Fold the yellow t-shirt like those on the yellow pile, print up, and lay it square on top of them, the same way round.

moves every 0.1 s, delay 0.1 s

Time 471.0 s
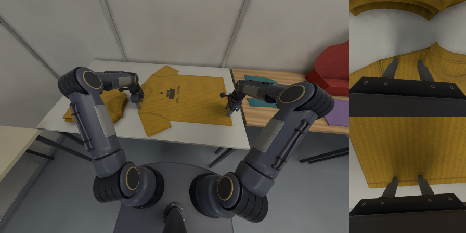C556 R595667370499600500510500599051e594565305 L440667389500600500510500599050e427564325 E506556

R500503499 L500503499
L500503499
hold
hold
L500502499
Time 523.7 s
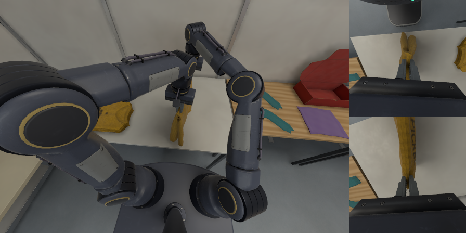C556 R524609388500600500405500530007e557564318 L507609333500600500405500530007e460530274 E506556

R511476492500512500500 L489476501500512500500
R512479492500513500500 L488479502500513500500
R512483491500514500500 L488483503500514500500
R513487489499515499500 L487487503500515500500
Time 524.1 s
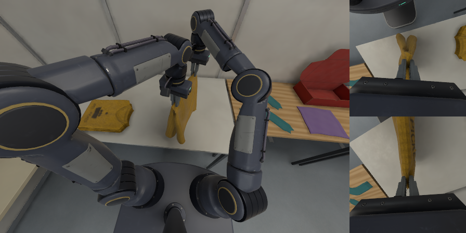C556 R529600385500600500412500547007e558560315 L502600334500600500412500547007e454529273 E506556

R513489488499516499500 L487490505500515501500
R512491487500516500500e516491490 L487491506500516501500
R512492486501516500500 L487492507500517500500
R512493485500517500500 L488494508500517500500
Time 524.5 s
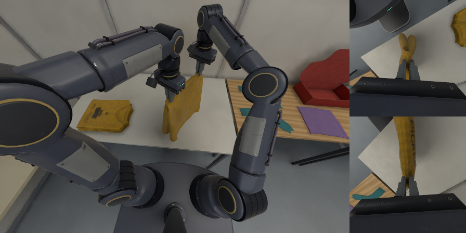C556 R534596380500600499425500566007e563556311 L497595337500600500426500567007e450530274 E506556

R511494485500517500500 L488495509500516500500
R511495485500517500500 L489496511500517500500
R510497485500517500500 L491497511500517500500
R509498485500517500500 L491498512500516500500
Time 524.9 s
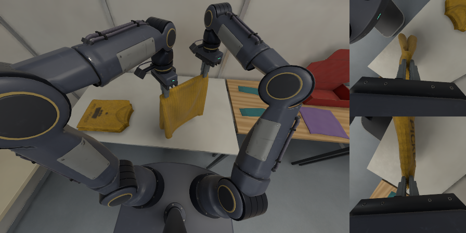C556 R539594374500600500445500583007e569551304 L492594342500600500445500584007e448530276 E506556

R508498484500516500500 L492498513501516500500
R506498483500516500500 L493499514501517500500
R505498483500517500500 L494499514500517500500
R505498484499516500500 L495499514500516500500
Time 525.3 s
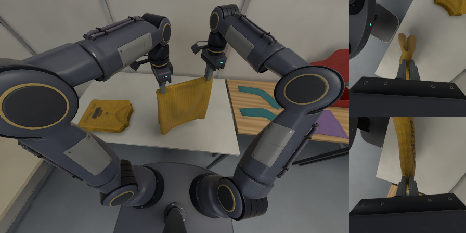C556 R542594367500600500467500594006e573546297 L489593348500600500468500595007e449531279 E506556

R504498484499516500500 L496499514501516500500
R502498485500515500500 L497499513501515500500e509503509
R502498485500513499500 L498498512500513500500e509503510
R501499487500512499500 L499498510500512500500
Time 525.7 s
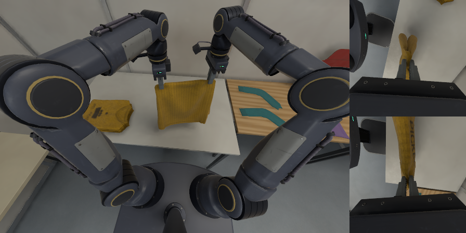C556 R544593361500600499490501600006e575543291 L487593355500600500490500600007e451531283 E506556

R500499489500511500500 L499499509500510500500
R500499490500509500500 L499500508500509500500
R500499491500507500500 L500499506501507500500
R499499493500505500500 L500499504501505500500
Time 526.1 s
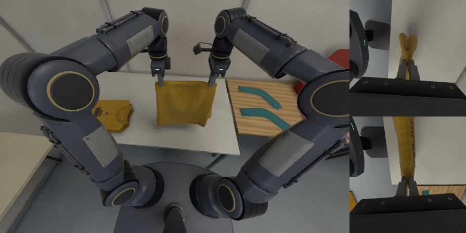C556 R544593357500600499505501600006e576541286 L487593359500600500505500600007e453533287 E506556

R499499495500503500500 L500499502500504500500
R500499496500502500500 L500499501500503500500
R500499497500502500500 L500499500
hold
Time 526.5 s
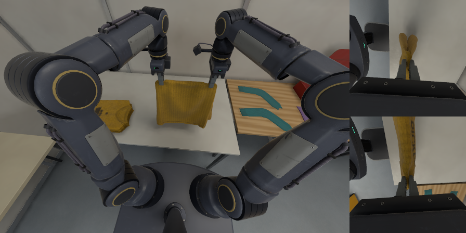C556 R544593355500600499510501600006e576540284 L487593360500600500510500599007e454533289 E506556

L499500499
hold
hold
L500499499
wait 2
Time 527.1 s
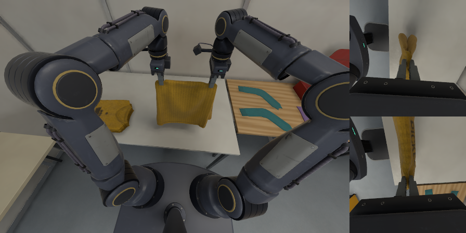C556 R544593355500600499510501599006e576540284 L487593360500600500510500599007e454533289 E506556

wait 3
R500499498501501500500 L500499500500501500500
R500499496501502500500 L501499502500502500500
R502499494501503500500 L503499502500504500500
R503499493501504500500 L504499502501505500500
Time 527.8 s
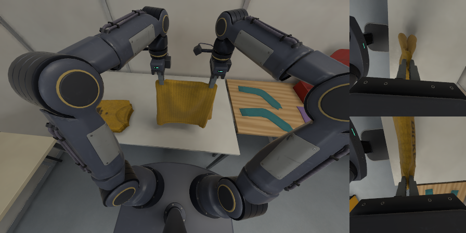C556 R544593354500600500512500599006e577539283 L488593361500600500512500599007e454534289 E506556

R505499492502506500500 L506499504502506500500
R506499490502508500500 L509499505502508500500
R508499488502510499500 L512499507503510500500
R509499486503512499500 L514499508503511499500
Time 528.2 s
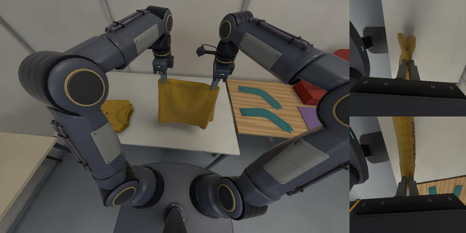C556 R546593351500600503522497597006e578538278 L491593363500600502523498597007e456534291 E506556

R509499485504513499500 L516499509503513499500
R510500483503514499500 L519500510504514499500
R510500483503515498500 L521500510505515498500
R509499483504515498500 L523500510505515497500
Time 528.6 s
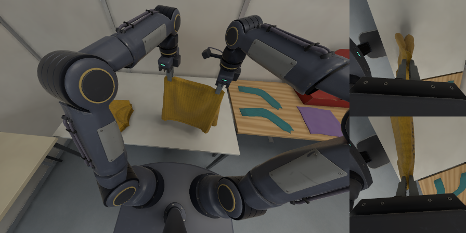C556 R551593345503600507541492591006e579535269 L499593368503600507541492591007e459536294 E506556

R508499484505515497500 L523500509504515497500
R509500484504515497500 L524500509504515497500
R508500485504515497500 L525500509505515497500
R508500485504515497500 L526500508505515497500
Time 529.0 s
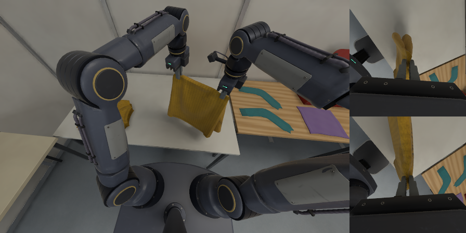C556 R555594338509599512560484578006e580534260 L509593373509599512560485578007e462538298 E506556

R507500485504514496500 L526500507504514496500
R507500486504514496500 L527500506504514495500
R506500487504514496500 L528500506504514495500
R507500488503514495500 L528501505504514495500e511507508
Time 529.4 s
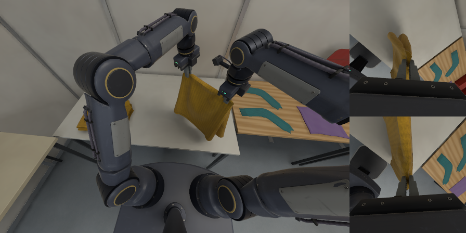C556 R558594332518597516575476562006e581533253 L521594376518597515575477562007e466540302 E506556

R507500488503514495500 L529501504504514495500
R506500489504514494500 L529500503504514494500
R506501489503514494500 L530501503504514494500
R506502490503514494500 L531501502503514493500
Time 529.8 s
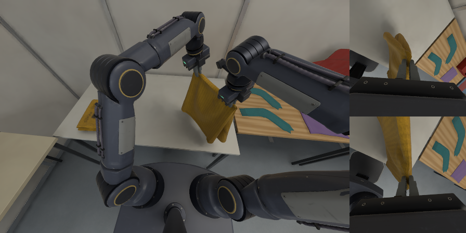C556 R561594328529594516584467544006e581533250 L534594378529595515584467544007e470544306 E506556

R507502491503514493500 L532502502503514493500
R506501492502514493500 L531501501503514493500
R506502492502513493500 L532501499502514493500
R507502492502513492500 L532502499502513492500
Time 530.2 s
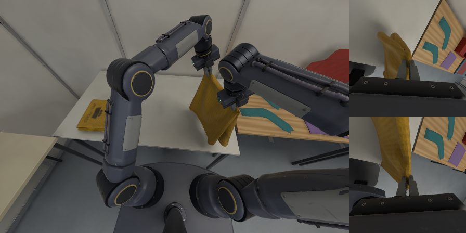C556 R564595324541590512587457524006e581533251 L549595379541591511587458524007e474549311 E506556

R507502493501513492500 L532502499502513492500
R506502494501513492500 L531502498502512492500
R506502495501512493500 L529502498501511492500
R506501495501511493500 L527501497500511492500
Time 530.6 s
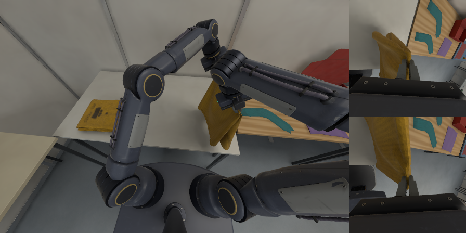C556 R567597322553585504584447507006e580533255 L563597378552585504585448507006e480556317 E506556

R505501496500509494500 L522501497500509494500
R504501497500507495500 L518501497500507495500
R503501498500505496500 L514500497500505495500
R502500498500504497500 L509500497500504497500
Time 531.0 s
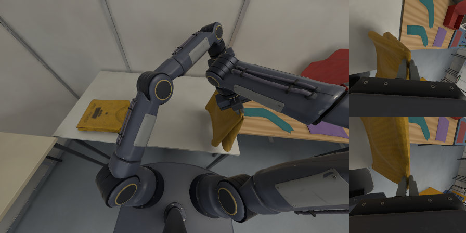C556 R570598321560580498580440496006e578533259 L572598377559580497580441496006e486564321 E506556

L505499498501503498500
R499499499500501499500
L500499499500500499500
L499499499
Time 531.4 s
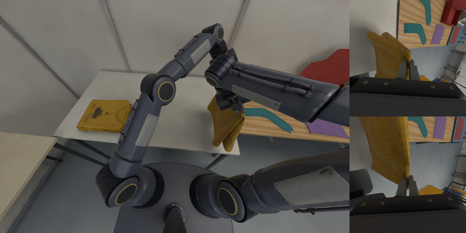C556 R570598321561579495579438494006e578533261 L575598377561579495579439493006e488567322 E506556

hold
hold
hold
hold
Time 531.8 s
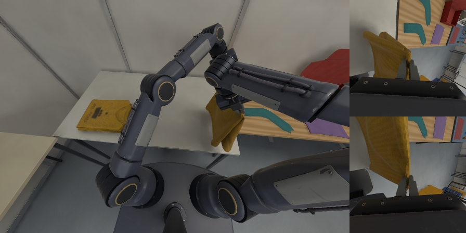C556 R570598321561579495579438494006e578533261 L575598377561579495579438494006e488567322 E506556

hold
R498500498 L498499498
hold
L498498499
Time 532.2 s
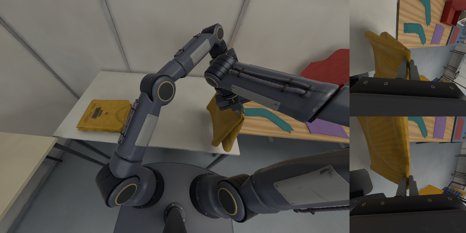C556 R570598320561579495579438494006e578533261 L575598377561579495579439494006e488567322 E506556

hold
hold
hold
hold
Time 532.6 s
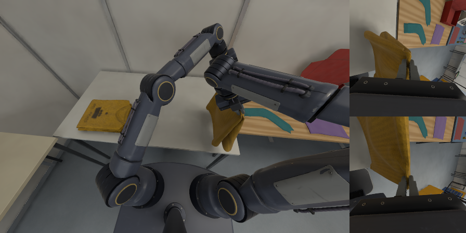C556 R570598320561579495579438494006e578533261 L575598377561579495579438494006e488567322 E506556

hold
hold
hold
hold
hold
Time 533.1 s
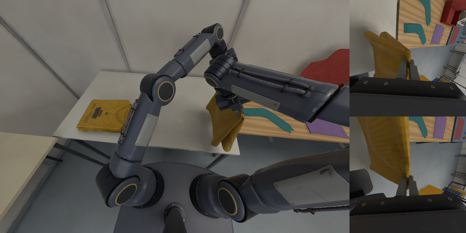C556 R570598320561579495579438494006e578533261 L575598377561579495579439494006e488567322 E506556

B500504500
B501511500
B503520500
R496498500 B504527501
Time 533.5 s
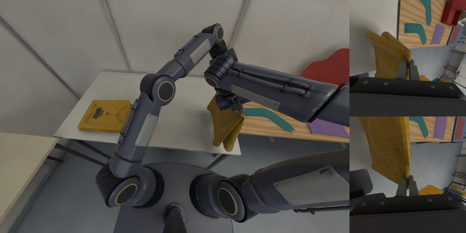C556 R570598321561579496579439494006e578533261 L574598377561579495579439494006e488567322 E506556

B504534501
B505542500
B506549500
B507554501
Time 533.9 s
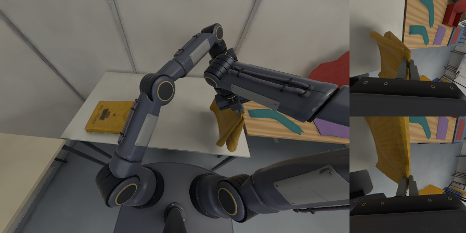C556 R570598321561579496579439494006e580533261 L574598377561579495579439494006e489567322 E506556

B508559501
B509563500
B509567500
B509569501
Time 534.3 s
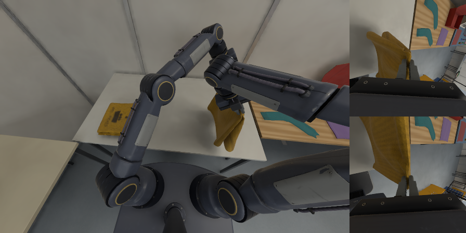C556 R570598321561579495579438494006e581533260 L574598377561579495579439494006e491567321 E506556

B509570501
B509571501
B509571501
B509570501
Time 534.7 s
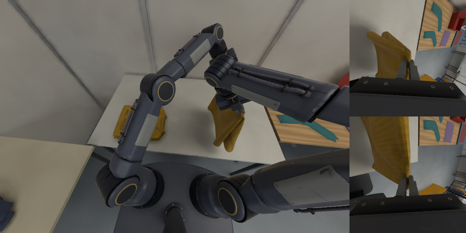C556 R570598321561579495579438494006e582533260 L575598377561579495579439494006e491567321 E506556

B508565501
B508562501
B508560500
B507553500
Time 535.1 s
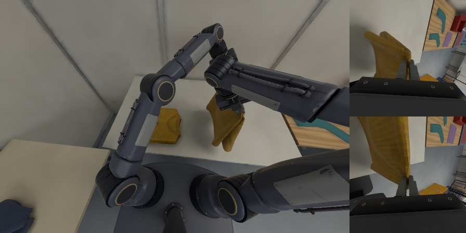C556 R570598321561579495579438494006e581533260 L575598377561579495579438494006e491567321 E506556

B506547501
B505542501
B504534500
B503527500
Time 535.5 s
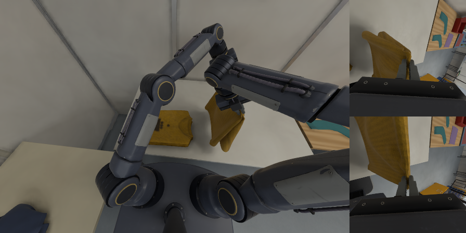C556 R570598320562579495578438494006e581533260 L575598377561579495578438494006e490567321 E506556

B503520500
B502512500
hold
hold
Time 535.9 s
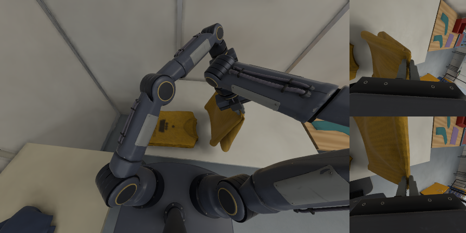C556 R570598320562579495578438494006e579533261 L575598377561579495578438494006e489567322 E506556

hold
hold
hold
hold
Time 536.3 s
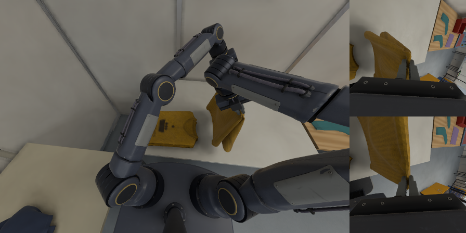C556 R570598320561579495579438494006e578533261 L575598377561579495579439494006e488567322 E506556

hold
hold
hold
hold
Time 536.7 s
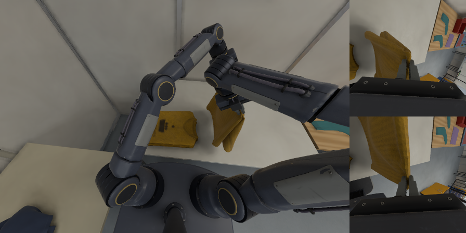C556 R570598321561579495579438494006e578533261 L575598377561579495579439494006e488567322 E506556

hold
hold
hold
hold
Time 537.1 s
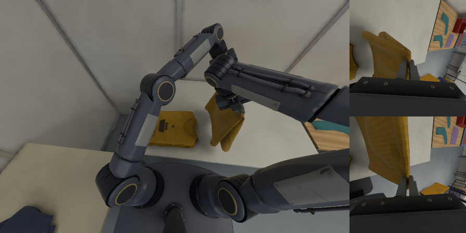C556 R570598321561579495579438494006e578533261 L575598377561579495579439494006e488567322 E506556

hold
hold
hold
hold
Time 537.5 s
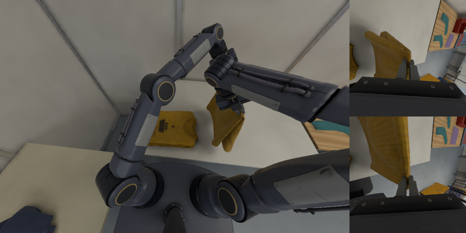C556 R570598321561579495579438494006e578533261 L575598377561579495579438494006e488567322 E506556

hold
hold
hold
hold
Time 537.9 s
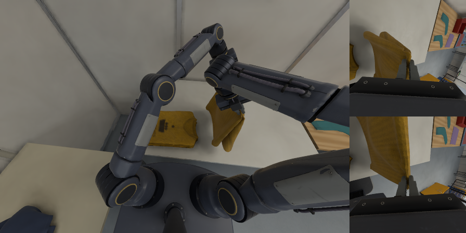C556 R570598321561579495579438494006e578533261 L575598377561579495579439494006e488567322 E506556

hold
hold
hold
hold
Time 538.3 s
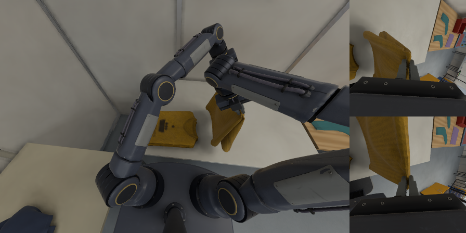C556 R570598321561579495579438494006e578533261 L575598377561579495579439494006e488567322 E506556

hold
hold
hold
hold
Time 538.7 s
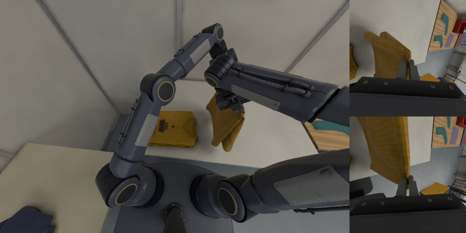C556 R570598321561579495579438494006e578533261 L575598377561579495579439494006e488567322 E506556

hold
hold
hold
hold
hold
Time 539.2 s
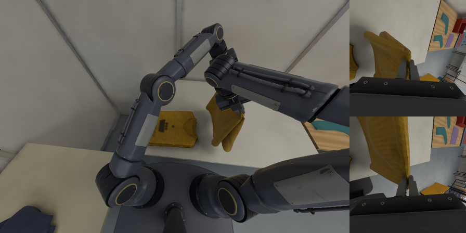C556 R570598321561579495579438494006e578533261 L575598377561579495579439494006e488567322 E506556

hold
hold
hold
B500498500
B500492500
